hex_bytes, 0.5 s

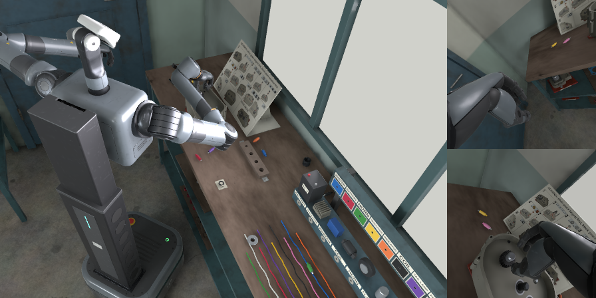R -46 1147 1393, 0 100 0, 62 0 78, 36, tips 17 20 124, 26 73 125, 6 73 125, -13 40 67. L -520 1131 1528, 1 100 0, -59 1 -80, 22, tips 17 -27 124, 25 -66 124, 6 -66 125, -13 -40 66. Base. Camera 1303, 4 75 66, 100 -5 0

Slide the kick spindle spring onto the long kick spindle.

2798A07187F980BBCDA0E800800800800800800800800800800800800800800800800800800C32800800800800800800800800800800800800800800800
